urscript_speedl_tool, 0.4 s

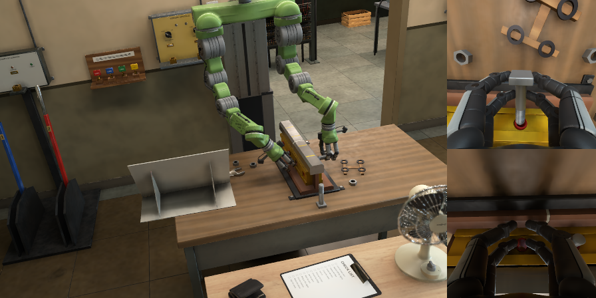R 190 1038 1658, 61 79 10, -17 0 99, 13, tips 18 -14 146, 18 14 147, -18 14 147, -18 -15 147. L 377 1030 1689, 2 100 1, 17 1 -98, 29, tips 18 22 145, 18 -23 146, -18 -15 144, -18 14 143. Base. Camera 1099, -6 48 87, 99 12 0

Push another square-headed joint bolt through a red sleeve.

speedl(in_tool([-0.007, 0.000, 0.004, 0.00, 0.00, 0.00]), a=5) # right
rq_move(229) # right
set_thumb([0.000, 0.000, 0.000]) # right
set_index([0.000, 0.000, 0.000]) # right
set_middle([0.000, 0.000, 0.000]) # right
set_ring([0.000, 0.000, 0.000]) # right
speedl(in_tool([-0.042, 0.000, 0.000, 0.00, 0.00, 0.00]), a=5) # left
rq_move(227) # left
set_thumb([0.000, 0.000, 0.000]) # left
set_index([0.000, 0.000, 0.000]) # left
set_middle([0.000, 0.000, 0.000]) # left
set_ring([0.000, 0.000, 0.000]) # left
set_base([0.000, 0.000, 0.000])
